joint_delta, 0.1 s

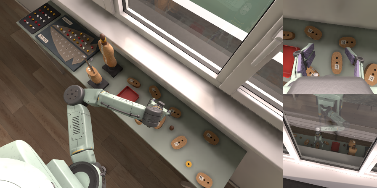R joints -66 90 79 133 -66 -95 -77, 692 37 99, 50 16 -85, 23 -97 -5, 91. Torso joints 608. Base. Camera 410 -127 1006, 27 30 -92, 71 -70 -2

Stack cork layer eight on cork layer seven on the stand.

R595495540442540504459500 T505 B500500500
